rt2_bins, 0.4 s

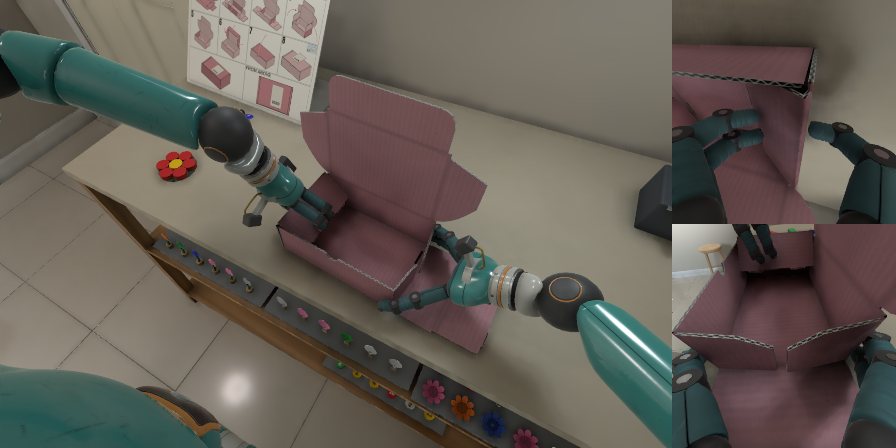R 511 -104 788, 10 87 -48, 99 -11 -1, 126, tips 0 -89 136, 12 84 141, -12 81 142. L 512 96 803, 27 -29 -92, 16 95 -25, 46, tips 0 33 130, 12 -32 131, -12 -28 131. Base. Camera 206 -155 1320, 49 31 -81, 48 -87 -4

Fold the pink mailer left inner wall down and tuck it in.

0 128 128 128 128 128 128 0 128 127 128 128 128 128 128 128 128 130 132 118 142 113 132 169 128 127 128 128 128 128 128 130 128 128 128 128
